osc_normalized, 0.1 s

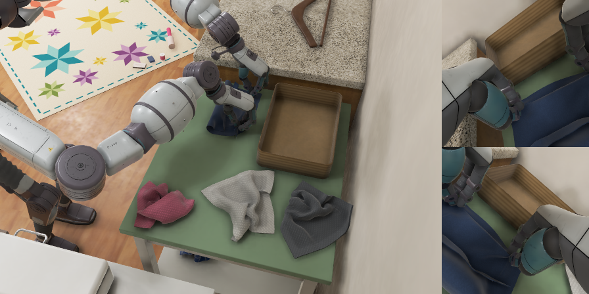R 824 129 38, 0 0 -100, 98 20 0, 0, tips 21 54 151, 31 69 154, 6 67 152. L 838 300 37, -1 0 -100, -100 4 1, 0, tips 20 -52 151, 31 -63 154, 6 -62 153. Camera 1004 -855 1079, -16 63 -76, 97 23 -1

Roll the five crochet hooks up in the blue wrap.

[0.000, 0.000, 0.000, 0.000, 0.000, 0.000, 1.00, 0.000, 0.000, 0.000, 0.000, 0.000, 0.000, 0.000, 0.000, 0.000, 0.002, -0.004, 0.000, 0.000, 0.000, 0.000, 1.00, -0.006, 0.090, 0.026, 0.007, -0.076, 0.019, -0.001, -0.055, 0.014]
